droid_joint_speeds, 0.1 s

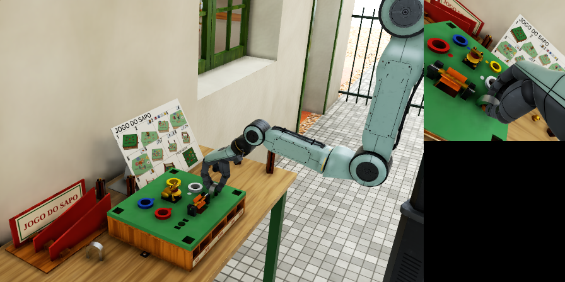R joints -19 -5 103 -1 -59 1, 528 170 130, 4 1 -100, 95 31 4, 15, tips 20 39 149, 31 73 150, 9 73 150, -14 52 67. Torso joints 834. Base. Camera -362 990 857, 68 -61 -42, -65 -76 4

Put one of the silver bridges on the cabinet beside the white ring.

[0.00, -0.01, 0.01, 0.00, 0.00, 0.00, 0.87, 0.000, 0.000, 0.000, 0.002, 0.011, 0.000, 0.001, 0.010, 0.002, 0.000, 0.000, 0.000, 0.001, 0.000, 0.000, 0.00]
